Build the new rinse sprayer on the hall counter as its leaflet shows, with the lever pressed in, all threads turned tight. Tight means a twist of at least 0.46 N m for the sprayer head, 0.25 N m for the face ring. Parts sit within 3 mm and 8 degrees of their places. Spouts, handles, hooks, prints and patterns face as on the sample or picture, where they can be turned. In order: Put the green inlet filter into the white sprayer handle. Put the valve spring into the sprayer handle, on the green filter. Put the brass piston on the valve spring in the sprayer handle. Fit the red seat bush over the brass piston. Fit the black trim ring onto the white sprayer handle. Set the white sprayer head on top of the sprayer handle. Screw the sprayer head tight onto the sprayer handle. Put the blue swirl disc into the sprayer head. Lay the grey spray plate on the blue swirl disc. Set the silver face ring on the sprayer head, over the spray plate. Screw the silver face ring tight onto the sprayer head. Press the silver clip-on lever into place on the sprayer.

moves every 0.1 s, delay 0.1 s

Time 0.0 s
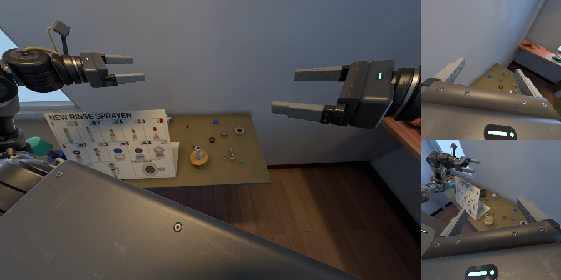C554 R533545310426535558560496580110e641541259 L440560359580525554556502417110e356590293

hold
R500498500 L500499500
R500494500e500494500 L500494500e500494500
R500487500e500487500 L500487500e500487500
R500481499e500480500 L500480500e500480500
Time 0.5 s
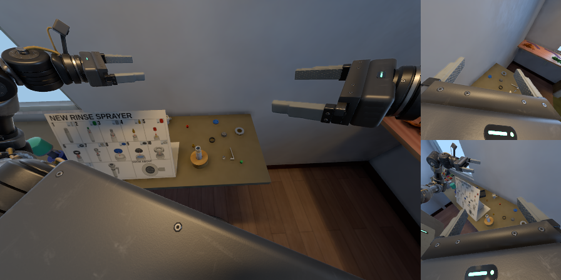C554 R533545310426535558560496580110e641542259 L440560359580525554556502417110e356590293

R500476499e500476500 L500475499e499475501
R500474500e500475500 L500474499e499474501
R500474500e500475500 L500475500e499475501
R500477500e500477500 L500477500e500477500
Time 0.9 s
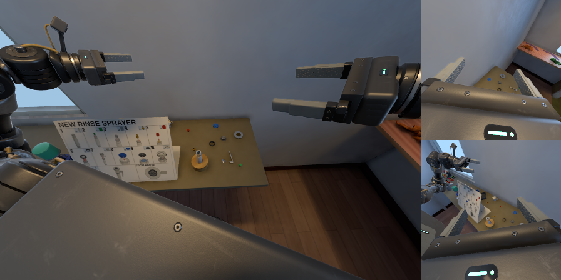C554 R533544310426535558560496580110e641541259 L439558359580525554556502417110e356590294

R500478500e500478500 L500478500e500478500
R500480500e500479500 L501480500e500479499
R500478499e500478500 L501478500e500478500
R500478499e500478500 L500478499e500477500
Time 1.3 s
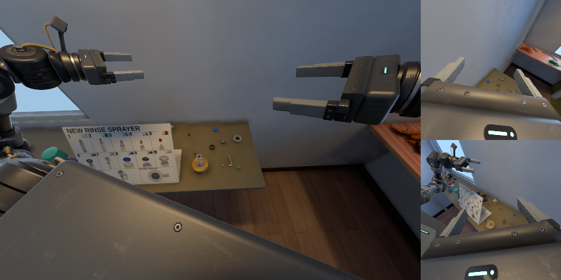C554 R533544310426535558560496580110e641541259 L440558359580525554556502417110e356589294

R500479500e500479500 L500479499e500479500
R500481500e500480500 L500481500e500481500
R500481500e500480500 L500481500e500481500
R500481500e500481500 L500481500e500481500
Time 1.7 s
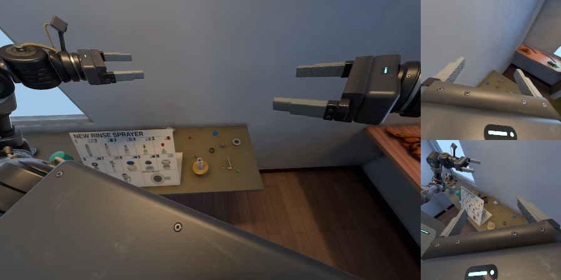C554 R533543310426535558560496580110e641541259 L440558359580525554556502417110e356589294

R501482500e500482500 L500482500e500481500
R501481500e500481500 L500481500e500480500
R500482500e501481500 L500482500e501481499
R500486500e501483500 L500485500e502485498
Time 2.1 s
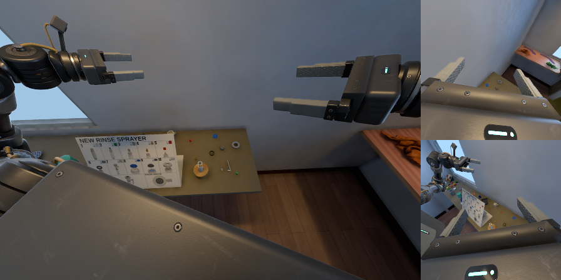C554 R533543310426535558560496580110e641541259 L440558359580525554556502417110e356589294

R500492499 L500492500
hold
R500500500
hold
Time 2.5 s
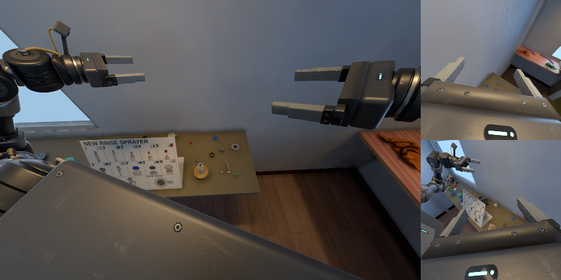C554 R533545309426535558560496580110e641541259 L440560359580525554556502417110e356590293

hold
R500500500
B500500501
B500500510
B499500526
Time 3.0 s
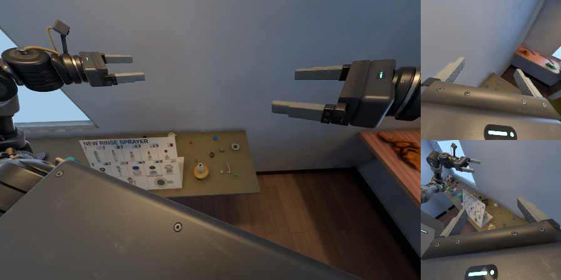C554 R533545310426535558560496580110e641541259 L440560359580525554556502417110e356589294

B499500543
R497500500 L496501499 B499500556
R496500500 B499500565
B499500570
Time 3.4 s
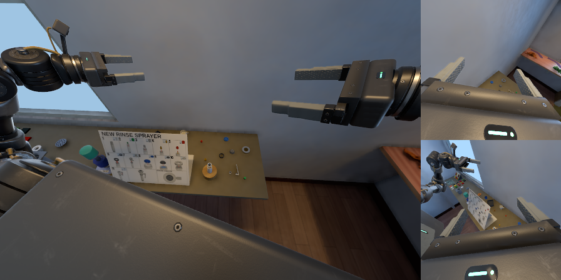C554 R533545310426535558560496580110e642541255 L439560359580525554556502417110e358590297

R499500500 B499500568
B498500563
B498500554
B499500540
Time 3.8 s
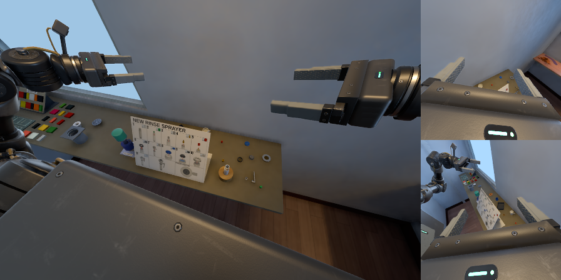C554 R532545310426535558560496580110e642541256 L439560359580525554556502417110e358590296

R501500499 B500500524
L502500501
R504501500 L504500501
hold
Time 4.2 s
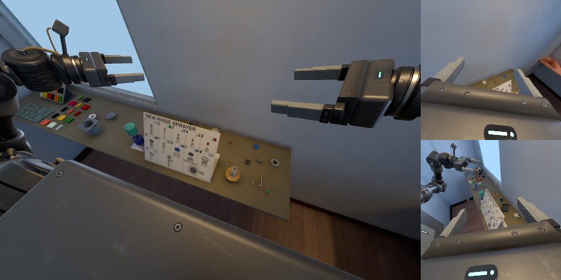C554 R533545310426535558560496580110e641541259 L439560359580524554556502417110e357590293

hold
hold
hold
hold
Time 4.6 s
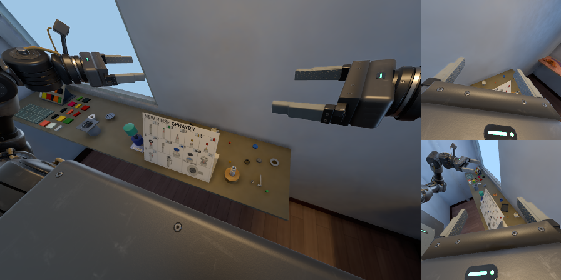C554 R533545310426535558560496580110e641541259 L440560359580525554556502417110e356590293

hold
hold
hold
hold
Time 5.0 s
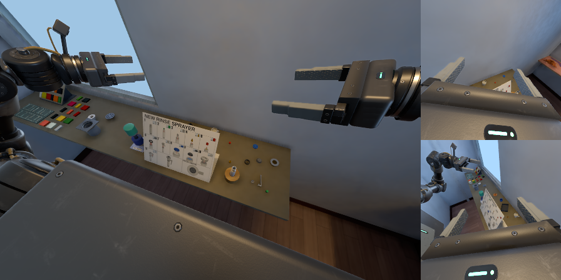C554 R533545310426535558560496580110e641541259 L440560359580525554556502417110e356589293

R505507510499501499460
R512517520498501498460
R519536523497500497460
R523554520496498496460
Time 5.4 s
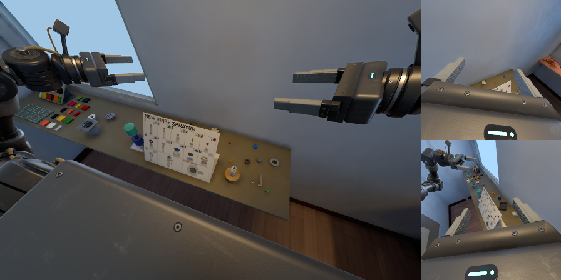C554 R536549315427538558561496579087e642544259 L440560359580524554556502417110e357590293

R525566512496497496460
R524569503496497496466
R522571495496498495500e509537472
R520570491496500495500
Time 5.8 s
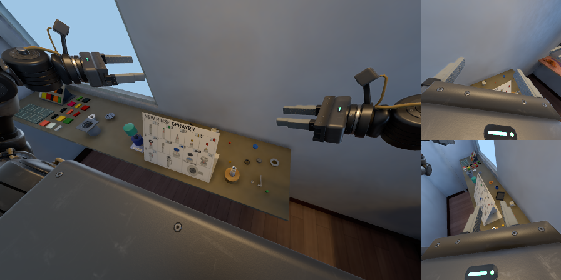C554 R545575318427545552557497582036e645562252 L440560359580525554556502417110e356589293

R520571488496502495500
R520571487496503495500
R520571486495505495500
R520570485495508495500
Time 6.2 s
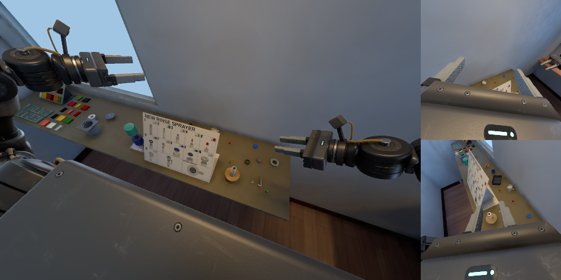C554 R553604314432553551559498580036e647576240 L440560359580525554556502417110e356590293

R518571485495511494500
R517570486494513494500e497526474
R516572486493516494500e494528476
R516573487493520495500e490532476
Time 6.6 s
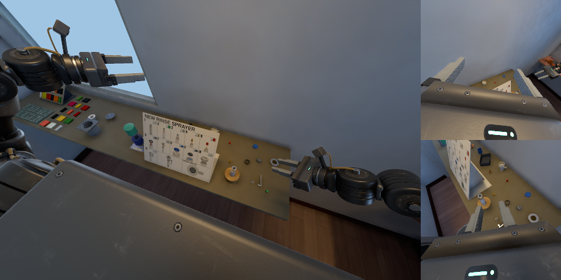C554 R561632308445561556571499571036e646587229 L440560359580525554556502417110e356590293

R515573487493523495500
R514573486493525495500
R513570487492525496500
R511567487492525497500
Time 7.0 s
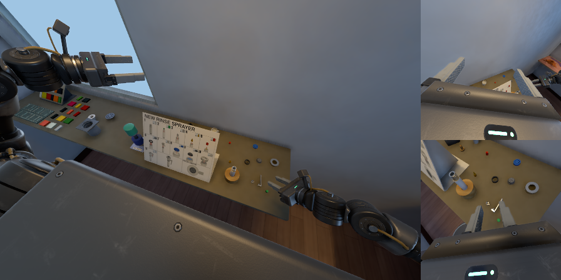C554 R566662303468571563589500545036e641602219 L440560359580525554556502417110e356589293

R507552493494519498500
R503537498496513499500
R501518503
R500507502
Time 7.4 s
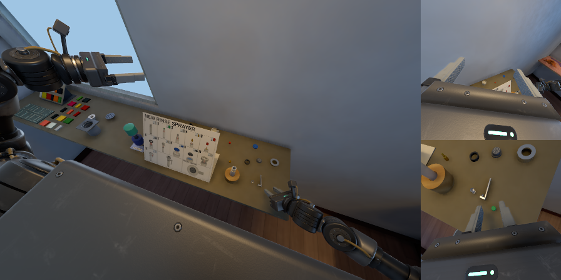C554 R569681300485576563597500523036e632615214 L440560359580525554556502417110e356589293

hold
hold
hold
R500509503500501500490
R500517505
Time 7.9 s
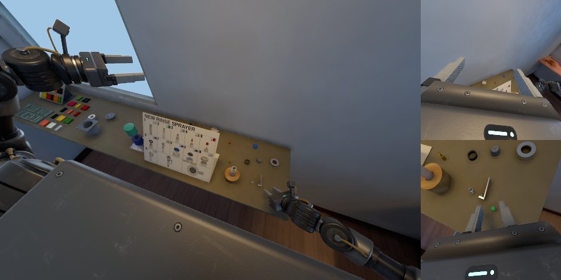C554 R569682300485576563597500523036e630616214 L440560359580525554556502417110e356590293

R499520505
R499516505
R500510503
hold
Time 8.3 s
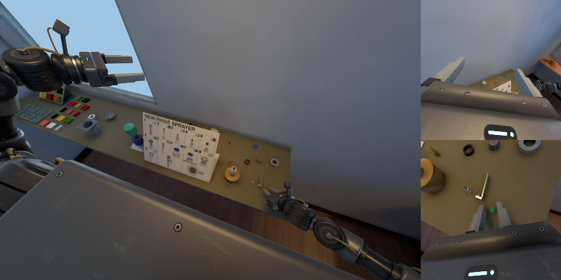C554 R569688302486576563598500522026e627620215 L440560359580525554556502417110e356590293

hold
hold
R500500500500500500483
hold
hold
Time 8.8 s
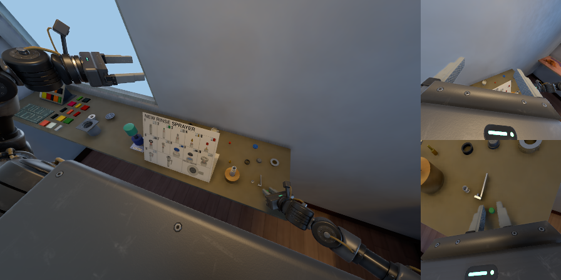C554 R569689303486576563598500522026e627620215 L440560359580525554556502417110e356590293

hold
hold
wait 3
R500489498
R499476497
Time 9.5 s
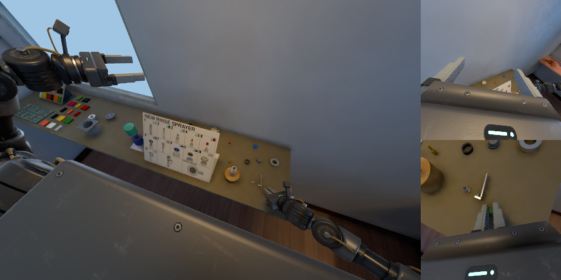C554 R569689303486576563598500522011e627620215 L440560359580525554556502417110e356590293

R494468498500498499500
R485466501500496500500
R468465507500494500500e501496529
R453464513500492500500e492502546
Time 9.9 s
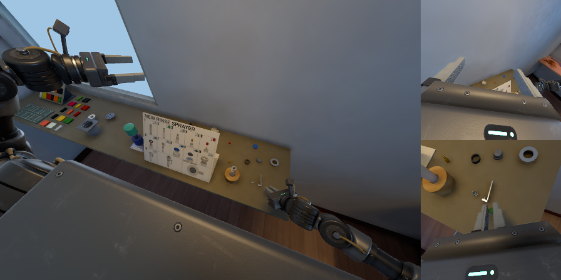C554 R566678302484576563597500525011e630617217 L440560359580525554556502417110e356590293

R443467516499491500500
R440470518499491500500
R442474520500491500500
R446477521500492500500
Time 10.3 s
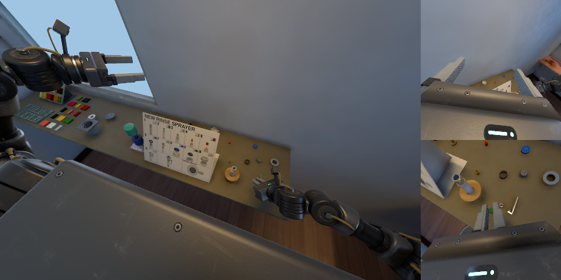C554 R545664308477576560594500535011e624618239 L440560359580525554556502417110e356589293

R459486519499494500500
R473493516499496500500
R487499509
R496500503
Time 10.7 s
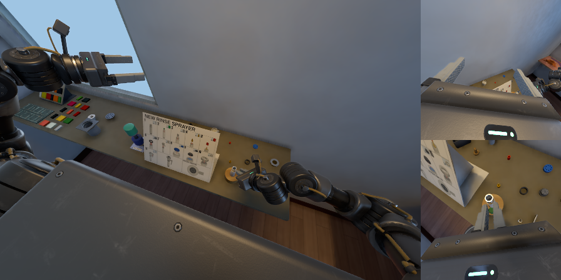C554 R529657315472576558590500543011e612615262 L440560359580525554556502417110e357589293

hold
hold
hold
R497502507
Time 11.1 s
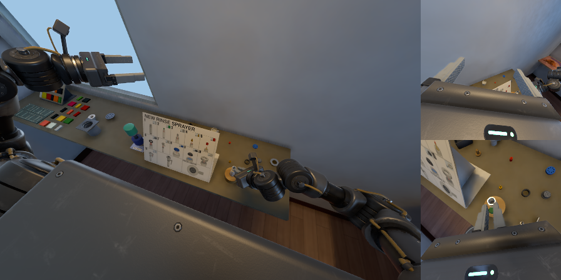C554 R527657316472576558590500544011e611615264 L440560359580525554556502417110e356590293

R494503512
R494503514
R496503512
R497504509
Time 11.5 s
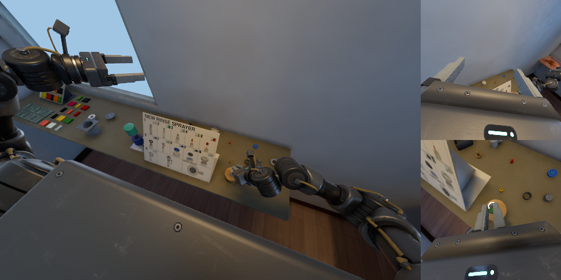C554 R525658320472577558590500544011e609615266 L440560359580525554556502417110e356590293

R498504505
R499504502
R500504500
R500504499
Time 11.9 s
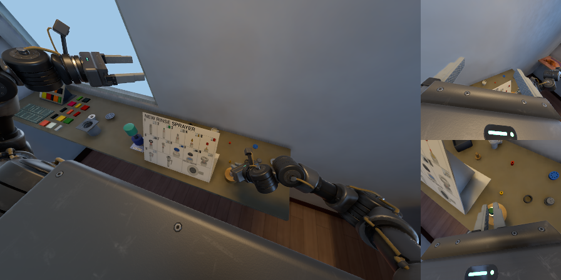C554 R525659323472577558590500544011e608616266 L440560359580525554556502417110e356590293

R500505500
R500504500
hold
R500501499
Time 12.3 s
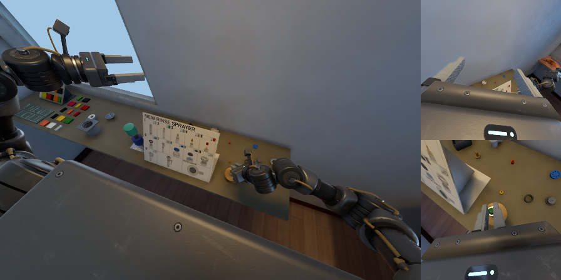C554 R524661323472577558590500544011e608617264 L440560359580525554556502417110e356590293

hold
R500501500
hold
hold
R500500500500500500511
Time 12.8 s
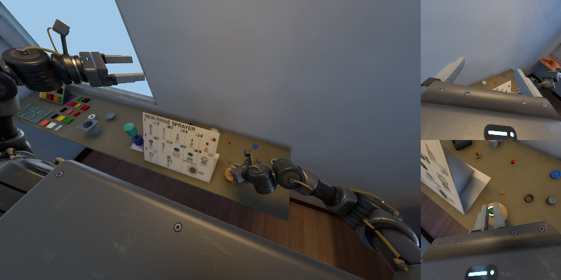C554 R524661323472577558590500544011e608617264 L440560359580525554556502417110e356590293

hold
hold
hold
hold
hold
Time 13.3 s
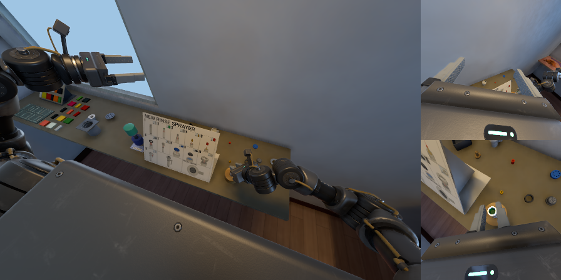C554 R524661323472577558590500544022e608617264 L440560359580525554556502417110e356590293

hold
hold
R502490495500500500514
R505480491
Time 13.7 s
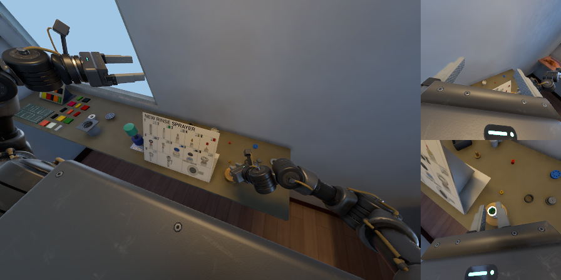C554 R524661323472577558590500544022e608617264 L440560359580525554556502417110e356590293

R509477489
R513484489500499500500
R522500488500497500500
R532517487500496500500
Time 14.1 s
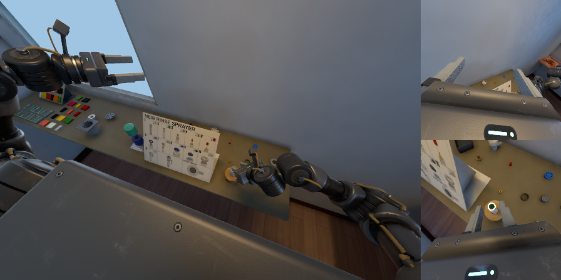C554 R528653319471576558590500545036e611612267 L440560359580525554556502417110e356590293

R541532486500496500500
R546541488501496500500
R544547490501495500500
R539547494502496500500
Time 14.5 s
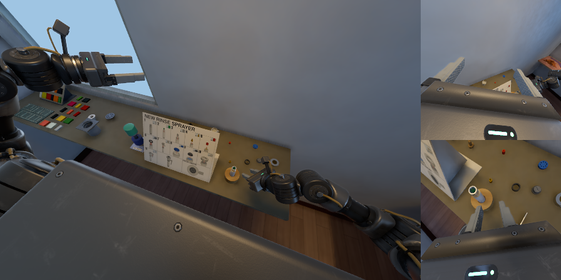C554 R542664314468577556587500549036e623616245 L440560359580525554556502417110e356590293

R525539498501497500500
R513529501
R504516502500499501500
hold
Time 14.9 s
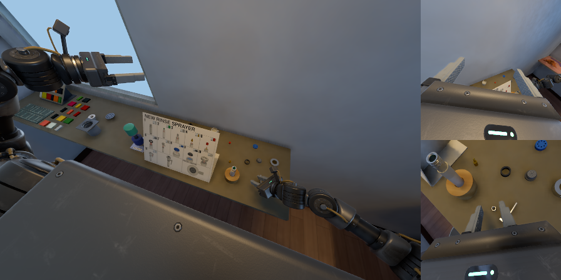C554 R553680313466576555585500553036e626618232 L440560359580525554556502417110e356590293

R500501500
hold
hold
R498509503500500500490
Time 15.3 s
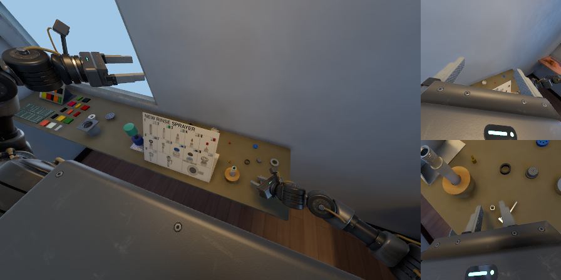C554 R554681313465576555584500554036e626619231 L440560359580525554556502417110e356590293

R496517506
R496520506
R498516505
R498510502
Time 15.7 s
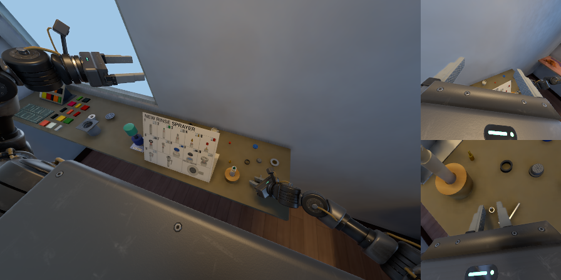C554 R552687315465576555584500554026e623621232 L440560359580525554556502417110e356590293

hold
hold
hold
R501500500500500499483
hold
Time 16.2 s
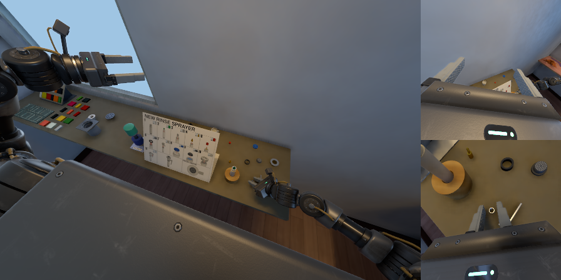C554 R552689315465576555584500554026e622622233 L440560359580525554556502417110e356589293

hold
hold
hold
R500500500501500501497
hold
